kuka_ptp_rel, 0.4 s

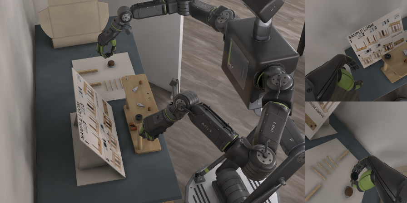R joints 48 74 -51 74 86 -50 -14, 519 -536 122, 0 -4 -100, 99 14 -1, 20, tips 15 28 124, 24 62 126, 6 62 125, -10 43 56, -22 42 51. L joints 76 54 -62 116 70 -78 57, 482 164 266, -9 -23 -97, -99 11 6, 36, tips 15 -21 124, 23 -72 126, 6 -72 126, -10 -40 66, -21 -39 60. Torso joints 447. Base. Camera 779 1195 1410, -20 -71 -68, -96 28 0

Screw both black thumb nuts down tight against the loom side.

R: PTP_REL {A1 2.53, A2 -0.50, A3 2.06, A4 5.57, A5 5.19, A6 -7.20, A7 -11.31}
R: GRIP(4.7)
L: PTP_REL {A1 5.05, A2 -18.77, A3 -8.24, A4 -4.71, A5 -11.59, A6 -10.02, A7 12.99}
L: GRIP(36.5)
SET_torso({t1 -2.1})
